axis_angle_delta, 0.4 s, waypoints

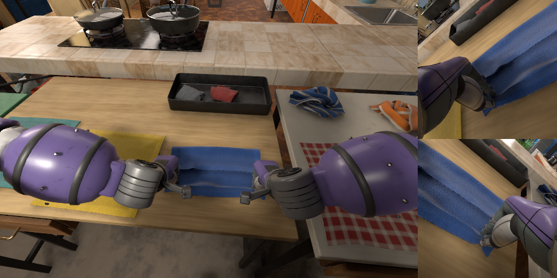R 408 -137 818, 0 0 -100, 100 -4 0, 0, tips 14 36 126, 20 52 126, 4 50 126, -12 47 122. L 424 104 818, 0 0 -100, -100 4 0, 1, tips 15 -36 125, 23 -51 126, 4 -51 125, -13 -48 122. Base. Head 0 49. Camera 166 0 1304, 66 0 -75, 0 -100 0

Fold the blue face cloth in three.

right position: 0.1 -0.1 0.7; rotation: 0.01 0.96 -0.27 1.9; gripper: 0.0; thumb: 0.3 2.9 -1.1; index: -0.1 -1.6 -0.6; middle: 0.1 -0.7 -0.4; ring: 0.0 0.1 0.0
left position: 0.2 0.0 0.8; rotation: -0.02 1.00 -0.01 1.9; gripper: 0.0; thumb: 0.3 -2.7 -1.1; index: -0.3 1.4 -0.6; middle: 0.0 0.6 -0.3; ring: 0.0 0.0 0.0
base: 0.0 0.0 0.0
head: 0.1 0.0
